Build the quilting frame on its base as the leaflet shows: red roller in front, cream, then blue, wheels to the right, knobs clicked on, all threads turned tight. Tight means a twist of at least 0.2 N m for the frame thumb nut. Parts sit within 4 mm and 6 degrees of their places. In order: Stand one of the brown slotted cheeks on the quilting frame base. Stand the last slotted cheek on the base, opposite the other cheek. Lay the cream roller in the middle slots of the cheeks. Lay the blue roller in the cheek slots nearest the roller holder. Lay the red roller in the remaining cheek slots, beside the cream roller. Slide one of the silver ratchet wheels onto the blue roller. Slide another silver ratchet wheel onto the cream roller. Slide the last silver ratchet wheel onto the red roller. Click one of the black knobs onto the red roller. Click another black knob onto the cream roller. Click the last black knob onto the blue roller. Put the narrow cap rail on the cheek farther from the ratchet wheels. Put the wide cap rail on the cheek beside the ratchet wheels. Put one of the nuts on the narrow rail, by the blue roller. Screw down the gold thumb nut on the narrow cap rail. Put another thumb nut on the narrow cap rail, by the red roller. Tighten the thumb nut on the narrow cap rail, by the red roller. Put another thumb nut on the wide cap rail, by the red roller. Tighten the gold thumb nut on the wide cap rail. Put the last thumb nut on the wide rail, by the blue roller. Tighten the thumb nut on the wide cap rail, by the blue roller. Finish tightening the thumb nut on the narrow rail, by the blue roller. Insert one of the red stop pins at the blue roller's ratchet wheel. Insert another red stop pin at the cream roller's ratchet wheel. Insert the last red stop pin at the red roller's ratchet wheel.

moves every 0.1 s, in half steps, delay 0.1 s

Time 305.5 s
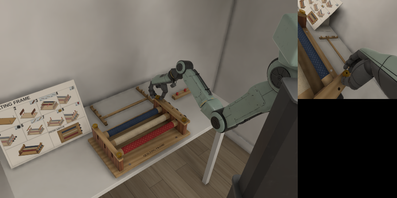C539 R522730542498600502413497549031t519531648i531581650m508580650r487549572e590692455

R508500514m500501500r500500506
R523500537500500502500i500499500r500500504
R511498538500500504500r500501503
R472498511
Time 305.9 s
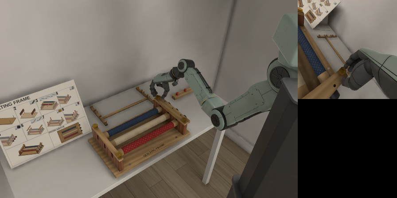C539 R525730547497600502413497549031t519531648i531581650m508581650r487548578e591691458

R455500474r500500501
R462500443
R486498434t505503500
R516498449t508509500
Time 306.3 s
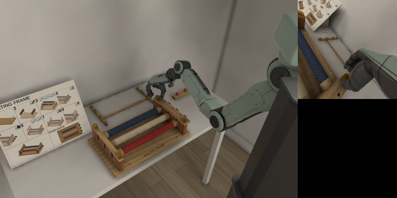C539 R518729538496600502413496549033t518528649i530581650m508581650r487548580e589692453

R542502487t503504500
R553502528t500501500
R542502555m500497499
R516504563m500490498
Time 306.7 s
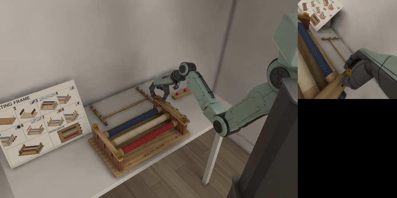C539 R525729541496600502412495548034t520532649i532586651m508585650r487548580e592693454

R490502550m500494499
R460498515i499495499m500499500
R449498474i500499500
R460498441
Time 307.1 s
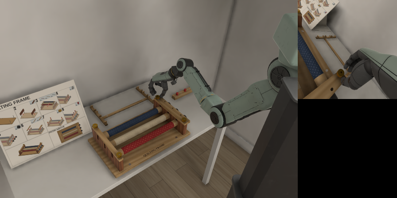C539 R521730547496600501413496549029t519531649i530580650m508580650r487548580e589689460

R486500434
R516500449t509508500
R542500487t503503500
R553502528t501501500
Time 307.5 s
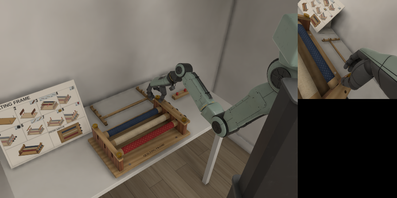C539 R522729536496600502413495549031t520532649i531580650m509583650r487548580e592694450

R542502557t499500500
R518504567m499490498
R492502550
R460498513i499495499m500499500
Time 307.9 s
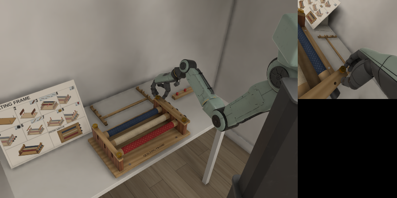C539 R525730547496600501413496549030t519532649i531581650m508580650r487548580e591690459

R447498474i500499500
R458500443t501500500m500501500
R486500436i500501500
R518500449t509509499
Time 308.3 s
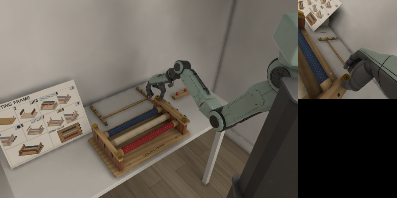C539 R518730540497600502413496549035t515526649i531580650m508580650r487548580e589691456

R542500487t503504500
R553502528t500501500
R542502557
R518502567m498490498
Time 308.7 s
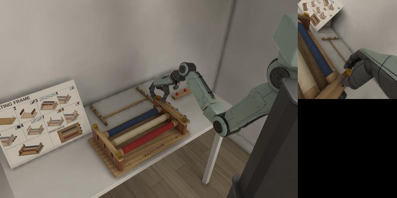C539 R525729541496600502412495548034t520532649i532586651m509585651r487548580e592693454

R490502550i498494499m499493498
R460500515i499495499m500499500
R449498474i500499500
R456498441
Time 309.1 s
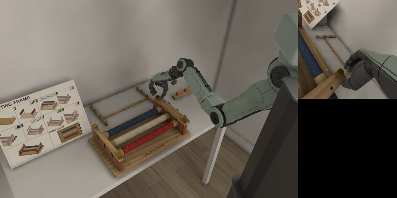C539 R522730547497600501413496549035t513526649i530580650m508579650r487548580e590689460

R480496433t513508500
R510496440t519510501
R539500483t509506499
R553502528t501501500
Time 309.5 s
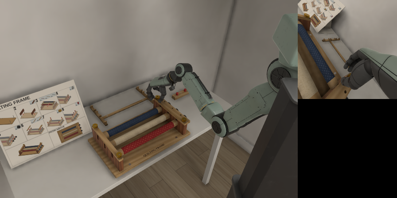C539 R521730535497600502413496549028t520533649i531581650m508580650r487548580e591694451

R544502559t499498500
R520504569m499490497
R506502556m499493498
R501498526i499495499m500499499
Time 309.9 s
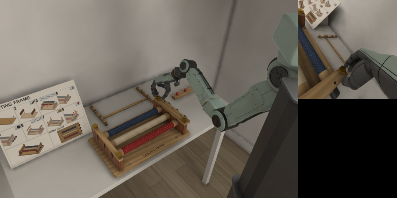C539 R526730547496600501413496549030t520532648i531582650m508580650r487548580e592691457

R498498504i500499499m500501500
Ri500499500
R498500498i500501500
hold
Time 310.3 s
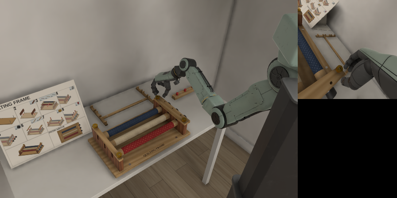C539 R526730548496600502413496549029t520532648i531580650m508580649r487548580e591690460

R496500500
R474500493
R451498480
R455498458
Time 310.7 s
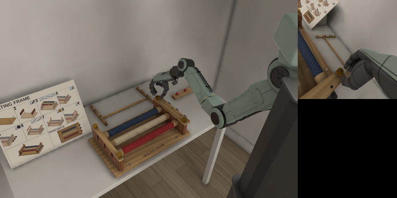C539 R521730546496600502413496549031t518530649i531581650m508580649r487548580e589689459

R472500439
R502500442t508507500
R533500465t506508499
R550500508t501502500
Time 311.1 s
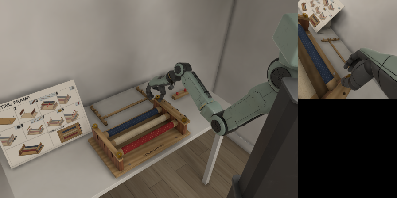C539 R520729536496600502413496549030t519531649i531581650m508580649r487548580e590693452

R550502544
R530504565t499499500
R504502562t499499500m499490498
R475500533i498493499m500497500
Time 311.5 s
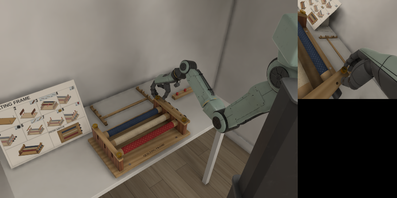C539 R526730545496600502413496549032t520532648i531585650m508582650r487548580e592692455

R452498494m500499500
R452500456i500499500m500501500
R472498437
R502500442t508506500
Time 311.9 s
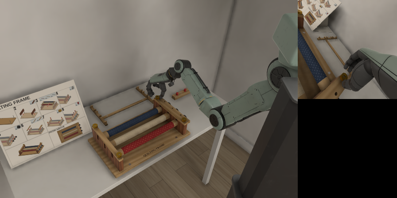C539 R519730542497600502413496549036t513525649i530580650m508580650r487548580e589690458

R531500467t505507499i500501500
R548502508t501502500
R550500544
R532502563
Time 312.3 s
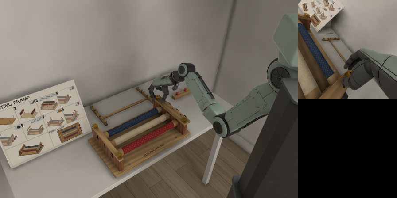C539 R525729540496600502413495548035t520532649i531583650m509588651r487548580e593693453

R504502562m499490498
R475502533i499493499m500497499
R452498494m500499500
R452498456i500499500m500501500
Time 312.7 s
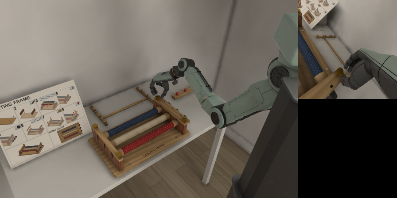C539 R523730547496600501413496549029t520532649i531581650m508579649r487548580e590690460

R470498437
R500500440i500501500
R531500467t505506499
R550502508t501501500
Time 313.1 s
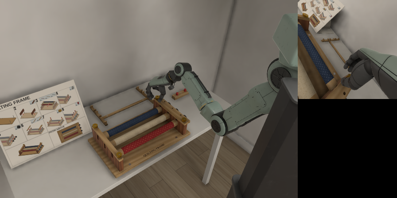C539 R520729536496600502413496549030t519531649i531580650m508580649r487548580e590693452

R550502544
R530504563
R504502562m499490498
R475500533i498493500m500497500
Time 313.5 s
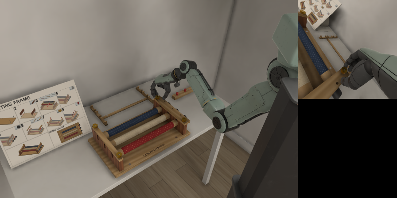C539 R526730545496600502413496549032t520532649i532585650m508581650r487548580e592692455

R452498496i499497500m500500501
R453500458i500499500m500501500
R470498437m500501500
R502500440t507506500i500501500
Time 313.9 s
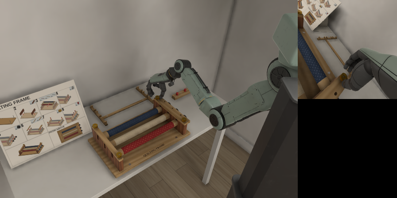C539 R519730542497600502413496549036t513524649i531580650m508580650r487548580e589690458

R531500465t505507499
R548502508t501502500
R550502544
R532504563t499499500
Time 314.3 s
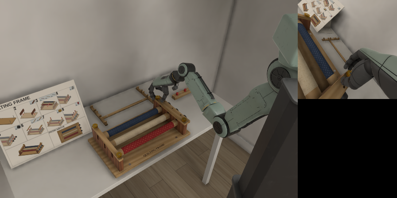C539 R525729540496600502413495548035t520532649i531583650m509588652r487548580e593693453

R508502562m499490497
R501500540i499493499m500497499
R500498514m500500499
R498500500i500499500m500501501
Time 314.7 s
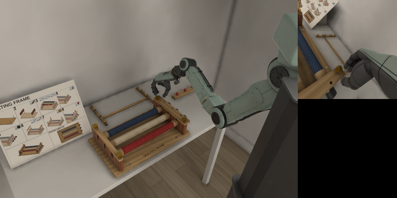C539 R526730549496600501413496549029t520531649i531581650m508579649r487548580e591690460

hold
R494500498i500501500
R474500493
R453500482
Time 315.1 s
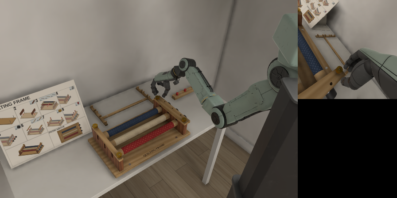C539 R525730548496600502413496549030t520531649i531580650m508580650r487548580e591690460

R457500457
R472498439
R502500440t508507500
R531500465t506508499
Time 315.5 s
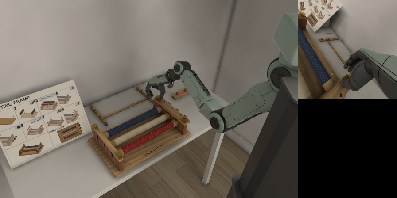C539 R519729537497600502413496549032t519530649i531581650m508580650r487548580e590693452

R550502508t501502500
R552502544
R532502563t499499500m499493498
R504502562m499490497
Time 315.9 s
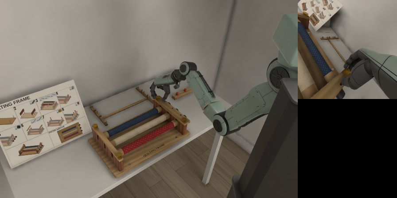C539 R525729541496600502412495548035t520532649i533586651m508585652r487548580e593693453

R475500535i498493499m500497499
R452500496m500500499
R453500458i500499500m500501500
R472498437
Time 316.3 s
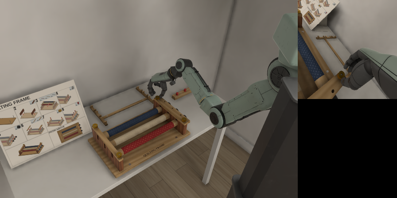C539 R519730544497600502413496549034t512526649i531580650m508580649r487548580e589690458

R502500440t509506500
R531500465t507507500
R548500506t501502500
R550500544t499500500
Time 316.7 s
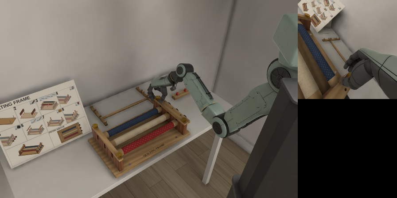C539 R523729536496600502413495548032t521532649i531580650m509587651r487548580e592694451

R532502567
R506504562m499489497
R491502520m500496499
R477500471m500499500
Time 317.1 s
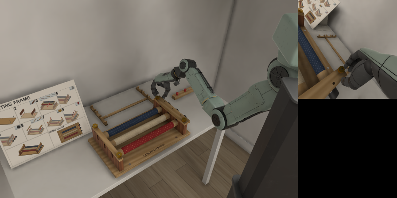C539 R526730547496600501413496549029t520532649i531581650m508580649r487548580e591691458

R479498463m500501501
Rt508501501
Rt504501500m500501500
R498502504t501500500
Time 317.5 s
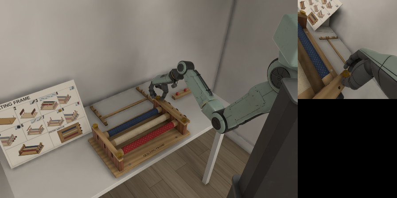C539 R522730541497600502413496549030t519531649i531580650m508580650r487548580e591692455

R500502504
hold
R500502500t499500500
hold
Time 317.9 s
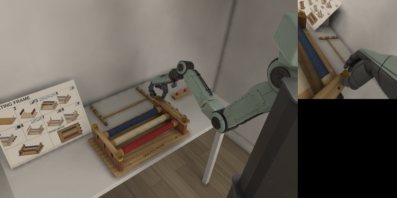C539 R522730542496600502413496549030t520532649i531580650m508581650r487548580e591692455

Rt499500500
hold
hold
Rt499504500i500496500m500497500
Rt500505500i500494500m500495500
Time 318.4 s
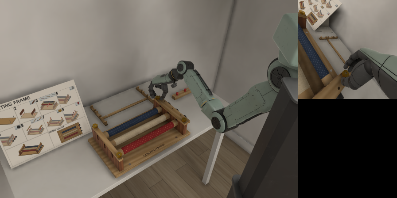C539 R522730542496600502413496549030t520531649i531580650m508581650r487548580e591692455

Rt500506500
Rt500505500i500494500m500495500
Rt500505500i500497500m500495500
Rt500506500i500499500m500495500
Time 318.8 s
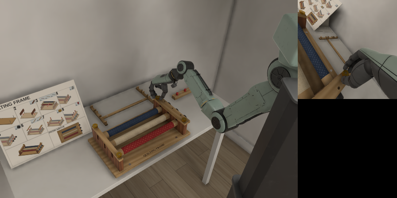C539 R522730542496600502413496549020t520536649i531575650m508576650r487548580e591692455

Rt500508498i499495499m500497499
Rt502523492i498487496m500491496r500500497
Rt504536484i497480492m499485491r500500496
Rt504539482i496479491m499483491
R498500500500508500500t504539482i496478491m499482491r500500496
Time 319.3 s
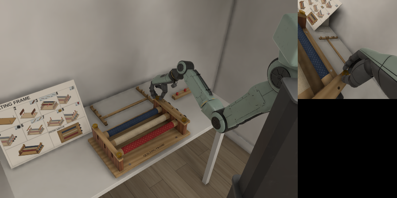C539 R523730542496600502413496549015t520539649i532573650m508572649r487548577e591692455

R498500500502524500500t504538483m499483493
R498500500502534500500r500500497
R498500500500536500500r500501497
R498500500500538500500
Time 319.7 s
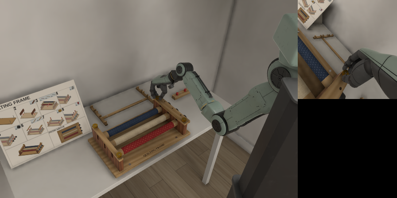C539 R523730542497600502424496564012t518540648i533571650m507571649r487548573e591694451

R498500502502538500500t508538483m500484492r500501497
R498500502502538500500
R500500502500538500500t512538483r500501497
R500500502500538500500m499482491
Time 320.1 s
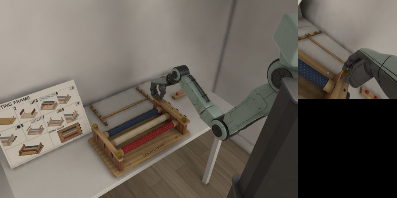C539 R522730541497600503442496581011t513541648i533569649m508572649r487550570e590695447

R500500502502538498500
R500500502500538498500t516538483m499481491r500502499
R502500502500538500500
R502500502500538500500
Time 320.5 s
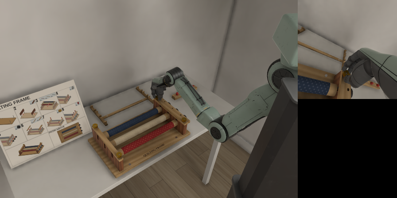C539 R522730541498600504467496594011t512541648i533569649m509573649r487551568e587695445

R500500502500540498500t518538482m497480490
R500500502500540498500
R502500502500538500500t519539482i494482492m498480490
R502500504500538500500
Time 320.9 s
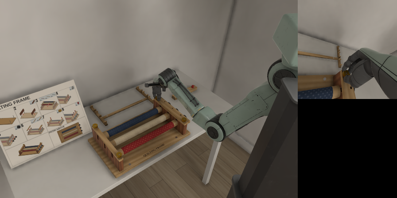C539 R522730541500600504499496600010t512541647i533569649m506573649r487552567e582693446

R502500504500540498500t520538483i493481492
R502498502500540498500t522538482
R502498502500540500500
R504500502500532500500t523539482
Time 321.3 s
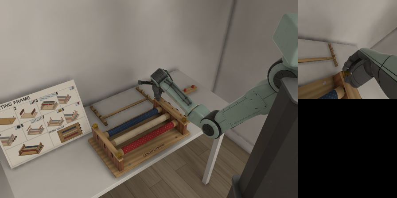C539 R521730542501600505526495596012t511541647i531570650m507573649r487552567e576690448

hold
Rt522540481i497477490m499485492
Ri497474489m500491496
hold
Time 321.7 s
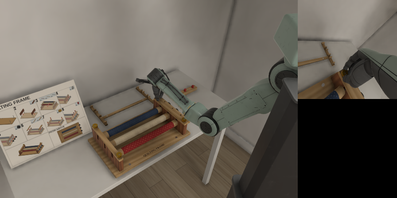C539 R523730541501600505536495593010t516540648i529573651m507565646r487552567e575689449

Rt511521493i498487495m500496498
Rt499500500i499500500m499500500
Rt500499500i499501500m500501500
Rm500501500
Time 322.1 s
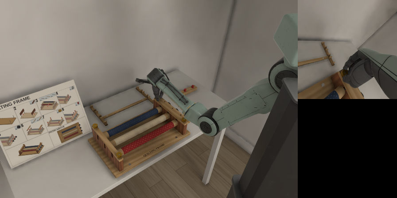C539 R523730541502600505536495593011t516539648i530574651m507565647r487552567e575689449

Rt502500500i499501500m500501500
Rt502500500i500501500m500502500
Rt502496500i499505500m500506501r500500501
R494500500498500500500t504492500i500508499m501514502r500498505
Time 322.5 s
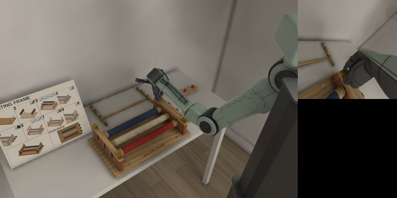C539 R523730542502600505537495593017t515536648i529577651m507568647r487552567e575689449

Rt505491500i501506499m502518503r500499506
Rt504495500m502517502r500499506
R500500500t501500500i501500500m501505501r500499506
Rm500498500r500498505
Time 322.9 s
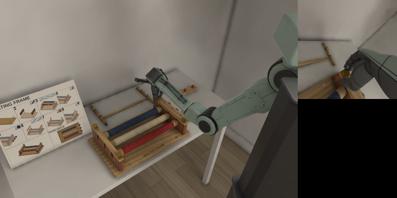C539 R522730542502600504537496593037t520529648i530582650m509587649r487550575e574689450

R500500500500488500500r500498505
R500500500500466500500m500497500
R502500500500452500500
R504500500500448500500
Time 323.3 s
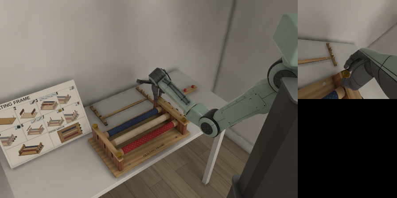C539 R522730542501600504520496598033t519530648i530582650m508582649r487548580e577690448

R502500500500446502500
R502500500500446502500
R502500500500446502500
R502500500500448502500
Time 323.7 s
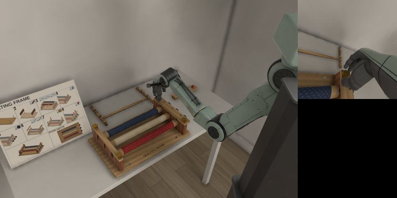C539 R522730542500600504479496598033t519530648i530582650m508582649r487548580e584694446

R502500500500448502500
R502500502500446500500
R502500502500458502500
R500500502500482502500
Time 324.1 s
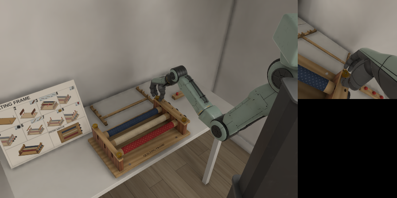C539 R522730542498600504443496582032t519530648i530582650m508582649r487548580e589695447

R500502500
hold
hold
R500502500500494500500t501500501
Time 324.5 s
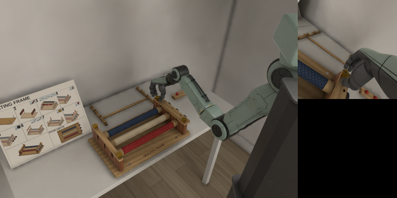C539 R522730542497600504440495580032t519531648i530582650m508582649r487548580e590695448

R502502498500488500500
R502502498498484500500
R500502498498482500500
R500502498500484500500
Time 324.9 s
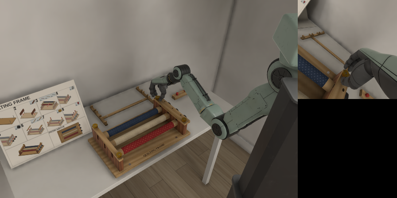C539 R522730542497600503432496574031t520532649i530582650m508582649r487548580e590695449

R502502500500488500500t499498500
R502502500500492500500t499497500
hold
Rt499497500
